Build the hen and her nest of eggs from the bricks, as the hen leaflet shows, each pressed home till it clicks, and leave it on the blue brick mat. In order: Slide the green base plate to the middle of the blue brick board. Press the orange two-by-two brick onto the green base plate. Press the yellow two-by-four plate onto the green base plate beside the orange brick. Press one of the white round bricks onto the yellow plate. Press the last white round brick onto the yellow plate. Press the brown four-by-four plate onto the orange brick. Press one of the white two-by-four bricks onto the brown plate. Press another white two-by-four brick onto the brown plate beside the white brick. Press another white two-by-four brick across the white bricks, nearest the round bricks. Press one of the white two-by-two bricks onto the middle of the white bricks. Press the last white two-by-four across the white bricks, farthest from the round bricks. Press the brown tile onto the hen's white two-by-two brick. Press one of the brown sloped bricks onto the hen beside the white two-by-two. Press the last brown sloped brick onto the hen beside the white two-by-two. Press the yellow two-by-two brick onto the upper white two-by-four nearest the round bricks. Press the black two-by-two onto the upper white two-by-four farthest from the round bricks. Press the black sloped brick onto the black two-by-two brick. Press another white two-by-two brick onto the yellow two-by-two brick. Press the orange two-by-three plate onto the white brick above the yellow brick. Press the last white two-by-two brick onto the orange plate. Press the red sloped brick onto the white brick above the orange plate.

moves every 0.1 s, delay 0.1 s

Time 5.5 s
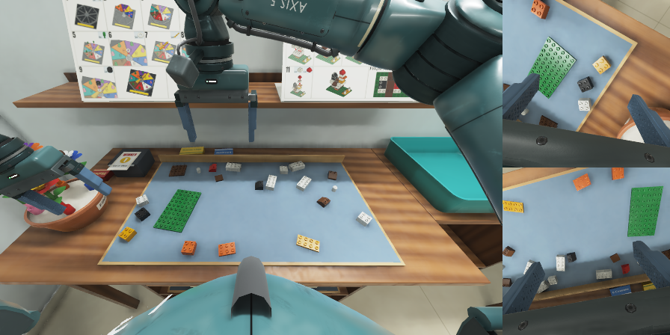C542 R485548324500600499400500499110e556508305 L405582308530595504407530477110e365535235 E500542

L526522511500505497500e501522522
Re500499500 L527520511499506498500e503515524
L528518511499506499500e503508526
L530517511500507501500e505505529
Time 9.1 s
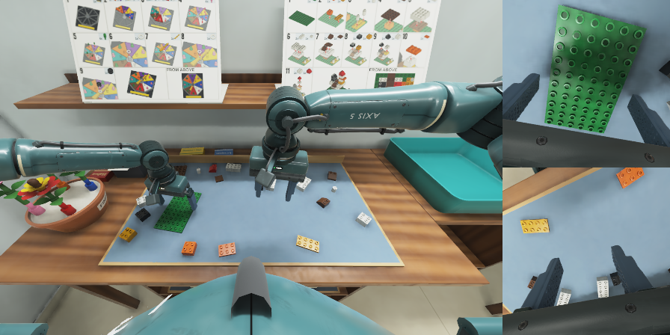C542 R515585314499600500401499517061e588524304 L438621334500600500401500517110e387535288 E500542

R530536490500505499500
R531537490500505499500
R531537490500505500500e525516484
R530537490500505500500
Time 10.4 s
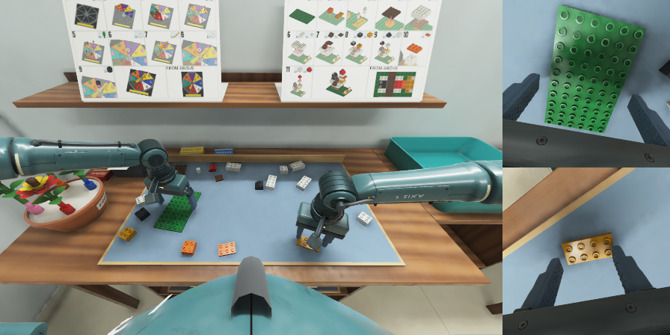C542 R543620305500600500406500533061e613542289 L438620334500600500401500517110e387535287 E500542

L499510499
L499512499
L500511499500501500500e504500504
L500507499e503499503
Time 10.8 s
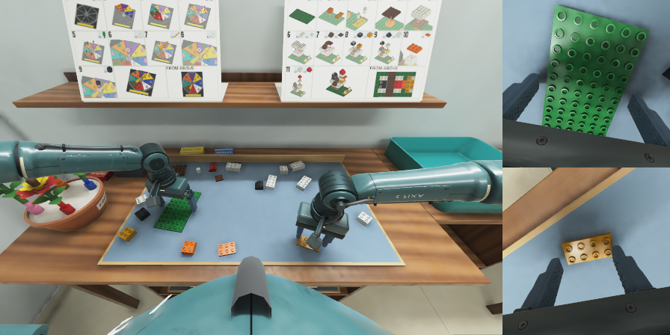C542 R543620305500600500406500533061e613542289 L437623334500600500401500517110e387536288 E500542

Le501501501
hold
L500500500500500500460
L501500500500500500460
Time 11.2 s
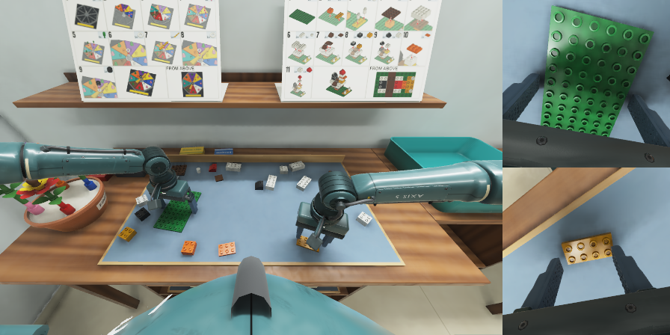C542 R543620305500600500406500533061e613542289 L437625333500600500402500517110e388536288 E500542

L500500500500500500460
L500500500500500500460
L500500500500500500490
L500500500500500500490
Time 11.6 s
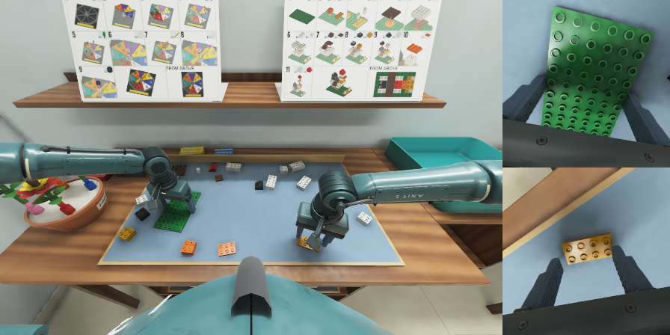C542 R543620305500600500406500533061e613542289 L437625333500600500402500517095e388536288 E500542

L501499500500500500490
L503496500500503500500
L508493500500506500500
L514494500500511500500
L519497500500516501500
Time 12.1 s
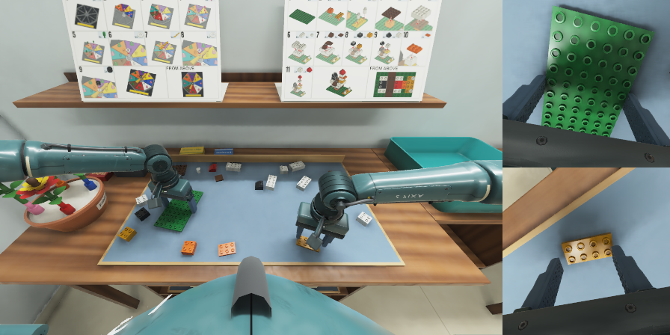C542 R543620305500600500406500533061e613542289 L440624333500600500403500524094e388536289 E500542

L521500499500517501500
L522500500500517500500
L522500500500518499500
L521500500500518500500
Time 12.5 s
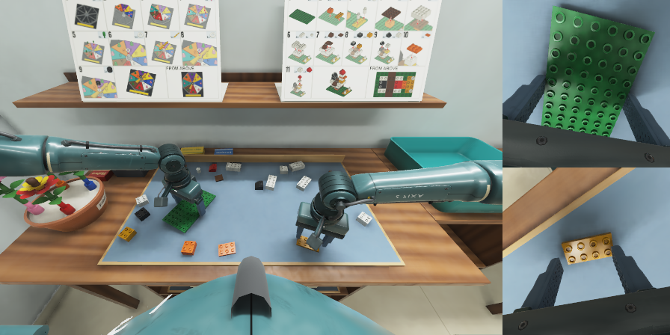C542 R543620305500600500406500533061e613542289 L448623333500600500411500545094e393536293 E500542

L521500500500517500500e515498511
L522499500500517500500
L521499499500518500500
L521500499500518500500
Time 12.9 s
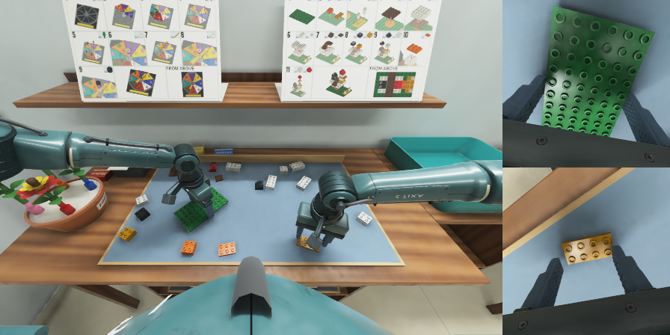C542 R543620305500600500406500533061e613542289 L459623333500600500429500570094e400535298 E500542

L522500500500517500500
L522499500500517500500
L521499500500518500500
L521500499500518500500e516500508
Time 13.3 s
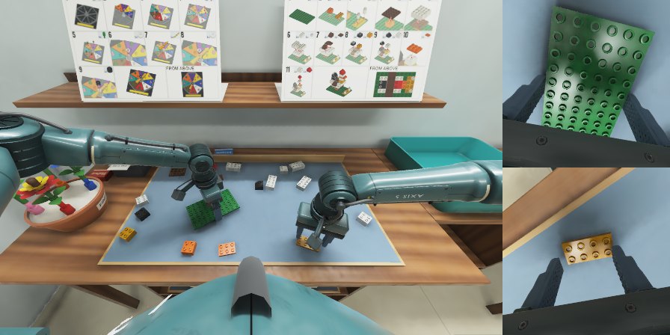C542 R543620305500600500406500533061e612542289 L468623333500600500451500587094e406536302 E500542

L522500499500517500500e517500508
L521500500500517500500e516501507
L521500500500518500500e518499507
L521499500500517500500e517499506
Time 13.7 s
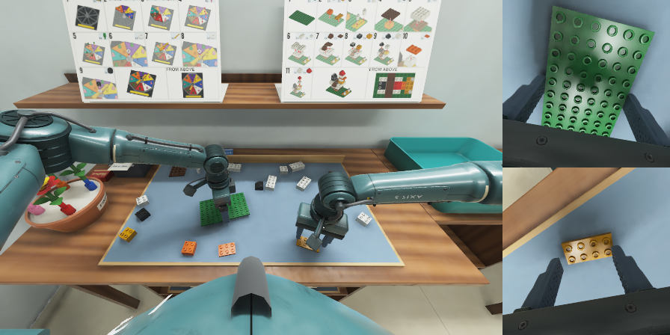C542 R543621305500600500406500533061e612542289 L478624333500600500476500597094e414537306 E500542

L519499500501515500500
L515500500500512500500
L509504500500508500500
L504507500
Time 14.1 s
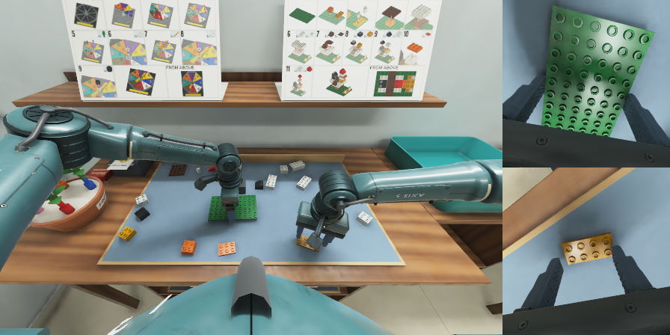C542 R543620305500600500406500533061e613542289 L485623333500600500497500600094e421537308 E500542

L501506500500501500500
L500503500
L500502500
hold
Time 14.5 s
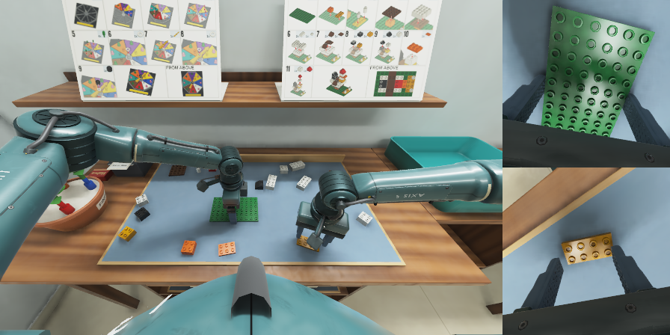C542 R543620305500600500406500533061e613542289 L486625333500600500499500600094e422538309 E500542

hold
L500501500500500500515
hold
hold
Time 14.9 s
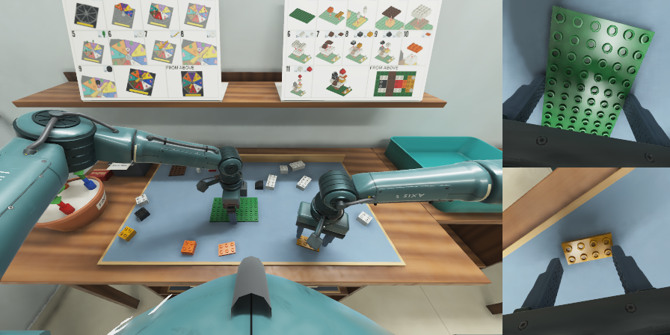C542 R543620305500600500406500533061e613542289 L486625333501600499499501600099e422539308 E500542

hold
L499498500
L499492499
L497485496501500500460
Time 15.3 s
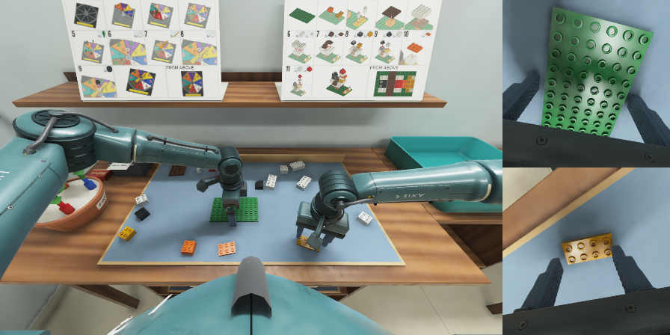C542 R543620305500600500406500533061e613542289 L486624333500600500499500600109e422539308 E500542

L487482486500501500460
L477485474500502500460
L471491468500502500460e468487486
L469496465500502501460
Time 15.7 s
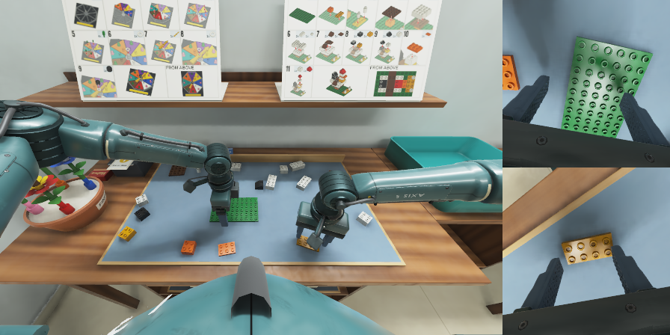C542 R543620305500600500406500533061e613542289 L479618325501600501501499600084e414534306 E500542

L468498464499502501463
L467498464499502500500
L468498465500502500500
L471499466500502500500
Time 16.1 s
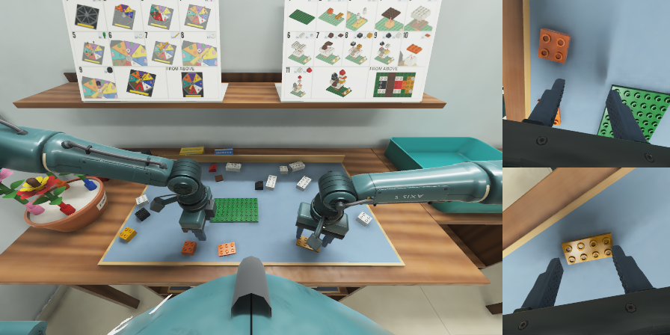C542 R543620305500600500406500533061e613542289 L464617309500600500504500600048e399531297 E500542

L479501475
L487504486499501501500e490498491
L494504494e496499497
Le500500500
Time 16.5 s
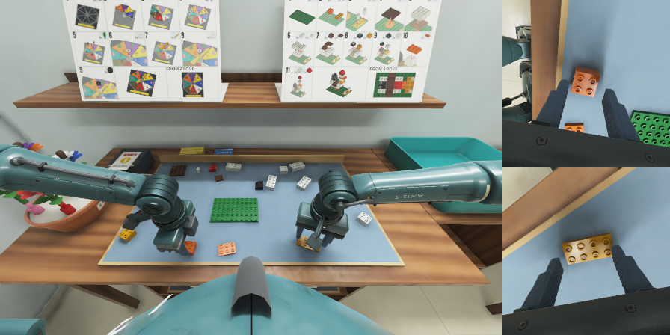C542 R543620305500600500406500533061e613542289 L456618300500600500506500600042e389531289 E500542

hold
hold
L500506500
L499511500500501500500
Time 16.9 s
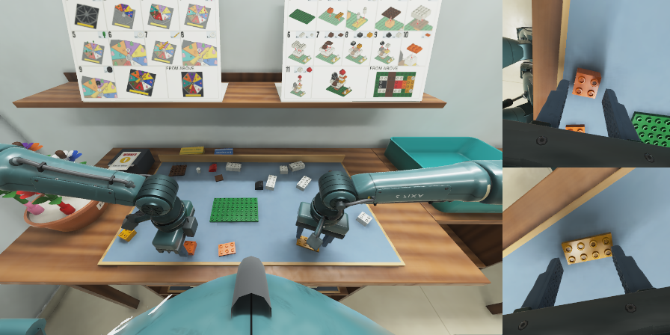C542 R543620305500600500406500533061e613542289 L456618299500600500506500600042e389531289 E500542

L499513500
L500512500
L500508500
hold
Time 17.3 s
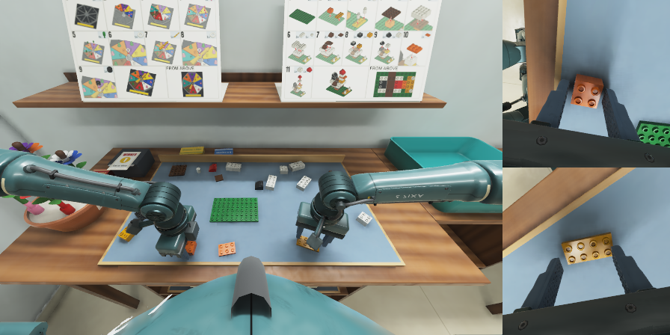C542 R543620305500600500406500533061e613542289 L456623299500600500507500600042e390534290 E500542

hold
L500499500500500500460
L500499500500500500460
L500500500500500500463
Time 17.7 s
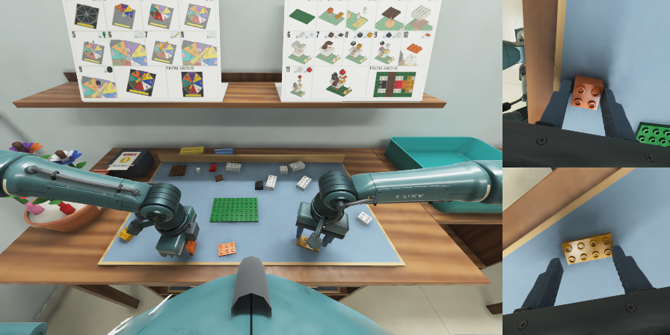C542 R543620305500600500406500533061e613542289 L456623299500600500507500600033e390534290 E500542

hold
L501499501
L504494504
L509489509
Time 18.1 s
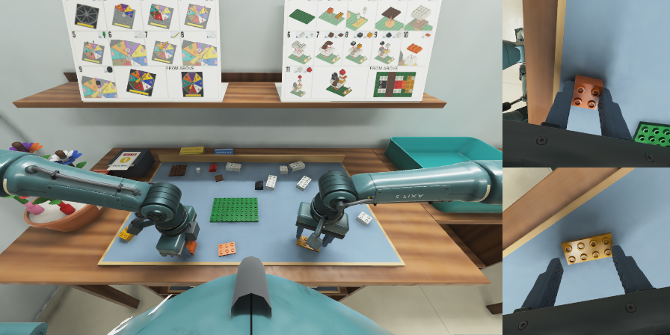C542 R543620305500600500406500533061e613542289 L456623300500600500507500600030e390534290 E500542

L519490519500499500500
L529493529500497500500
L535495534501497500500e535497525
L535495534501498499500e536498522
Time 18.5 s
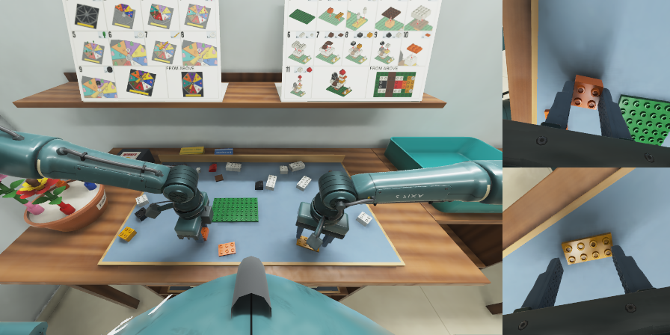C542 R543620305500600500406500533061e613542289 L466619309499600500504500600030e397533296 E500542

L535495534501498499500
L534496534501497499500
L534495534501497500500
L532496532500497500500
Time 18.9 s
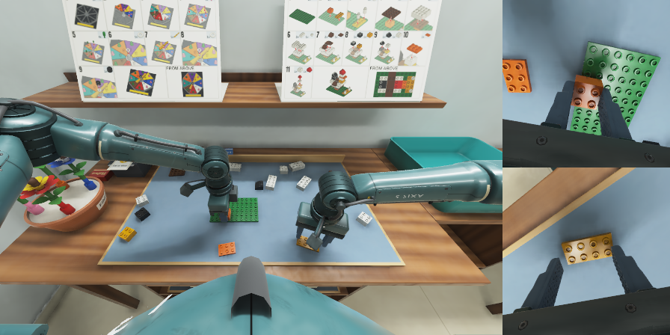C542 R543620305500600500406501533061e613542289 L479617323500600501501499600030e413533305 E500542

L523503522
L512509512
L504508505
L501505502
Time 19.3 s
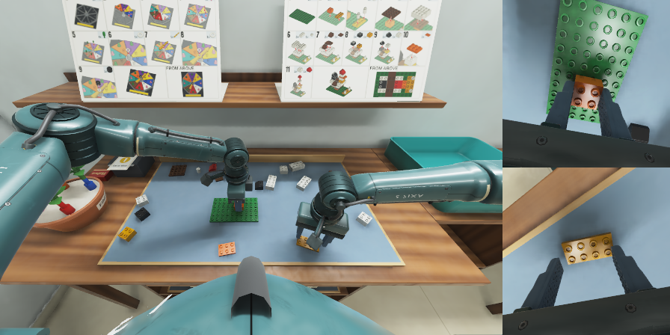C542 R543620305500600500406500533061e612542289 L490618333500600500499500600030e424536309 E500542

L500502500501500500500
hold
hold
hold
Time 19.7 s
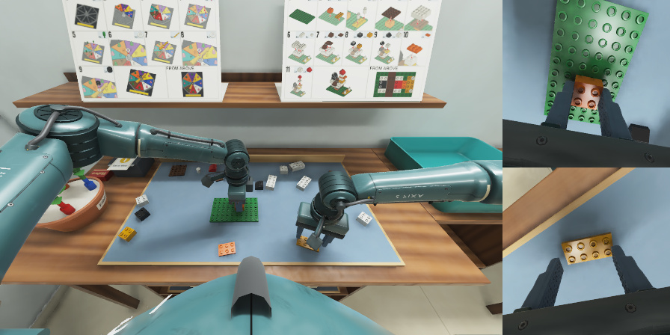C542 R543620305500600500406500533061e613542289 L490620333500600501499499600030e424537309 E500542

L499501499499500500500
L499503498
L499504498
L500505499
L500509500e504500501
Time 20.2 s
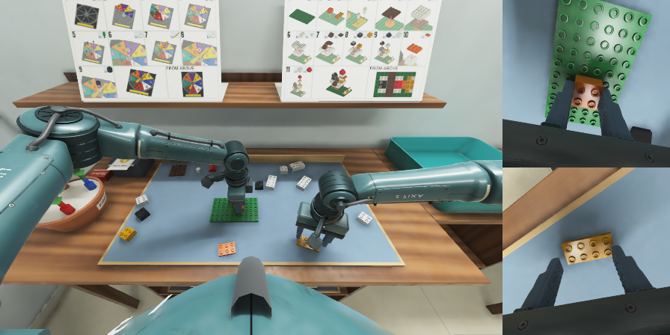C542 R543620305500600500406500533061e613542289 L490621333500600500499500600030e424537309 E500542

L500513500e504502501
L500514500e503507501
hold
hold
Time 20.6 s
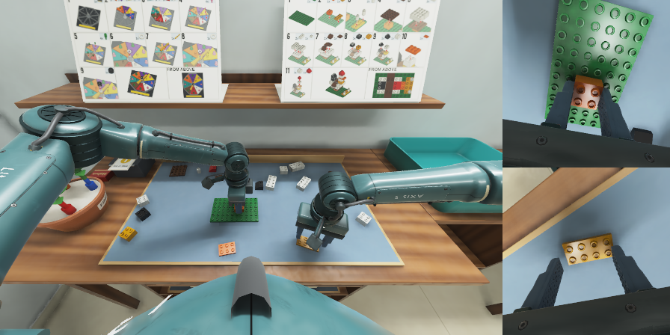C542 R543620305500600500406500533061e613542289 L490621333500600500498500600030e425537310 E500542

L500508500
L500502500
L500499500
L500497500
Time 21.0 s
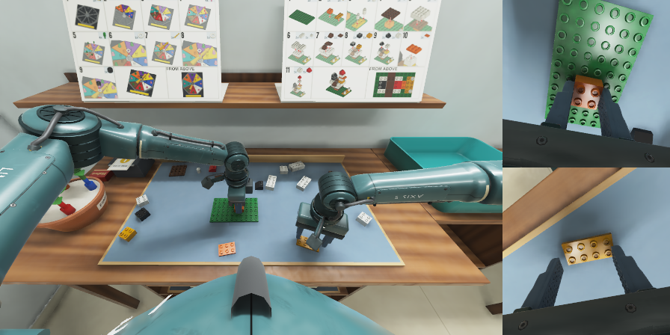C542 R543620305500600500406500533061e612542289 L490621333500600500499500600030e425537309 E500542

hold
hold
hold
L500499501500500501500
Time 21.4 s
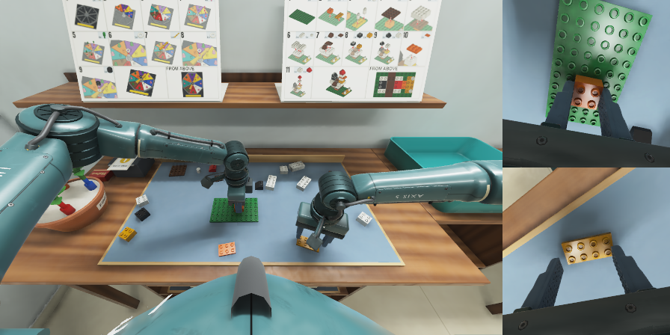C542 R543620305500600500406500533061e613542289 L490620333500600500499500600030e424537309 E500542

L500499501500501501500
L501501500
L500505500
L500510500
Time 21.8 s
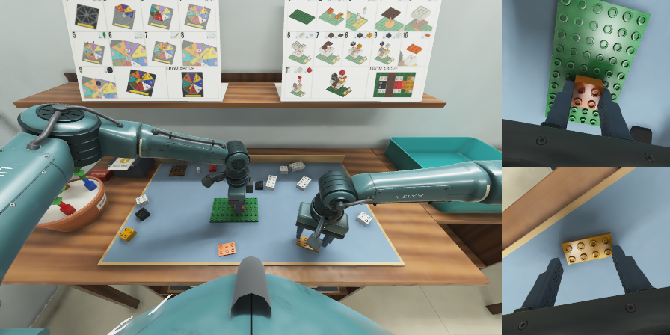C542 R543620305500600500406500533061e613542289 L490620333499600500499500600030e425537309 E500542

L500512500
L500510500
L500509500
hold
hold
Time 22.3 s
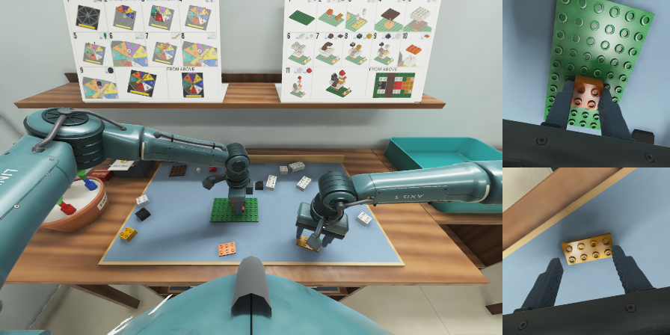C542 R543620305500600500406500533061e613542289 L490622333499600500499500600030e425538310 E500542

R499504501 L500504500
R497507500 L500500500
R497509499500501501500 L500499500
R498508499
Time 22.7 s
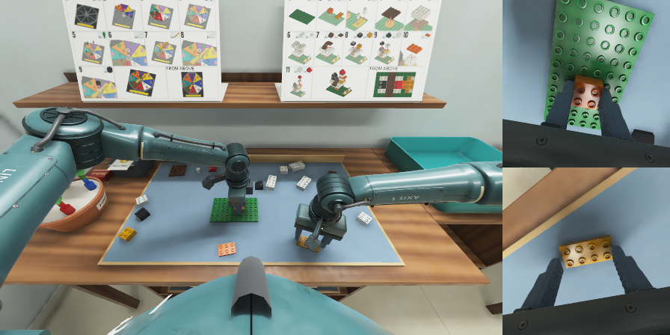C542 R542622305500600500406500533061e612543289 L490622333499600500499500600030e425538309 E500542

R500505500
R500502500
R500501500500500500460 L500500501500500500511
R500501500500500500460
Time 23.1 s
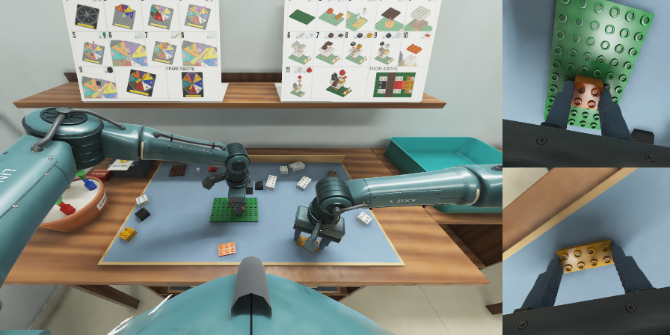C542 R542624305500600500406500534061e612544290 L490622333499600500499500600030e425538309 E500542

R500501500500500500460 L500500500
R500501500500500500490
R499500500500500500490 L500499500
R496495502500502500490 L499491501
R490489504500505500500 L497483502500502501500
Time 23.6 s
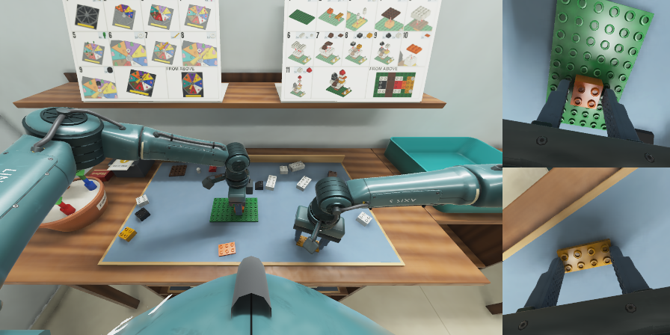C542 R542624304500600500406500534056e611544290 L490622333499600500499500600041e425538309 E500542

R479489508501510500500 L490481510500506503500
R469492513501514500500e472498523 L481484520500511505485e499488499
R465495515500516500500e468499524 L476490525500514506500
R464494515500517500500e466501522 L474496526501515507500
